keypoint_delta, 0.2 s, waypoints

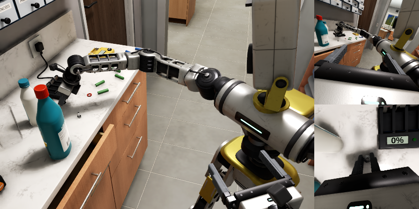R -401 711 891, -46 88 5, 11 0 99, 20. L 178 449 352, -27 7 96, 96 -4 27, 110. Camera 748, 1 63 77, 100 -1 0

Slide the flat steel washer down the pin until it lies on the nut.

R554474454501501522497501482 L500500500
